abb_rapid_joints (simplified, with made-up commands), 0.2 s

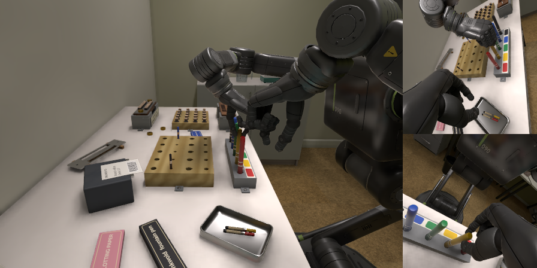R joints 106 11 -91 78 132 -101 -102, 410 7 142, 0 0 -100, -99 10 0, 3, tips 15 33 125, 16 59 126, 6 43 74, -10 40 66, -22 39 59. L joints 82 74 -42 125 106 -80 -2, 388 245 223, 0 -1 -100, -58 81 0, 6, tips 15 -32 124, 16 -62 125, 6 -44 74, -10 -40 66, -21 -39 59. Torso joints 181. Base. Camera 522 641 402, 1 -92 -39, -100 -1 1
T_ROB_R: MoveAbsJ [105.7,10.6,-90.6,78.4,131.9,-101.1,-102.1], v10, fine, tool0;
T_ROB_R: g_MoveTo 2.8;
T_ROB_R: Set_thumb [15.0,33.2,124.6];
T_ROB_R: Set_index [16.0,58.5,125.8];
T_ROB_R: Set_middle [6.5,43.4,73.8];
T_ROB_R: Set_ring [-9.7,40.3,65.6];
T_ROB_R: Set_little [-21.5,39.0,59.3];
T_ROB_L: MoveAbsJ [81.7,74.2,-42.3,124.9,105.8,-80.4,-2.0], v10, fine, tool0;
T_ROB_L: g_MoveTo 5.7;
T_ROB_L: Set_thumb [14.9,-32.1,124.3];
T_ROB_L: Set_index [15.6,-61.7,125.4];
T_ROB_L: Set_middle [6.5,-44.0,73.9];
T_ROB_L: Set_ring [-9.8,-40.1,65.7];
T_ROB_L: Set_little [-21.0,-38.9,59.3];
Set_torso [181.1];
Set_base [0.0,0.0,0.0];

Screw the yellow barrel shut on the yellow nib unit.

T_ROB_R: MoveAbsJ [107.0,20.0,-91.6,88.0,133.0,-83.0,-79.0], v200, fine, tool0;
T_ROB_R: g_MoveTo 0.0;
T_ROB_R: Set_thumb [16.0,41.7,121.6];
T_ROB_R: Set_index [16.8,50.7,123.3];
T_ROB_R: Set_middle [6.5,43.4,71.3];
T_ROB_R: Set_ring [-9.7,40.3,62.7];
T_ROB_R: Set_little [-20.5,38.9,56.8];
T_ROB_L: MoveAbsJ [82.0,74.2,-42.2,124.9,106.0,-80.6,-1.9], v10, fine, tool0;
T_ROB_L: g_MoveTo 5.8;
T_ROB_L: Set_thumb [14.8,-32.0,124.4];
T_ROB_L: Set_index [15.3,-62.2,125.8];
T_ROB_L: Set_ring [-9.9,-40.3,65.8];
T_ROB_L: Set_little [-20.6,-38.9,59.4];
Set_torso [179.5];
Set_base [0.0,-0.1,0.0];
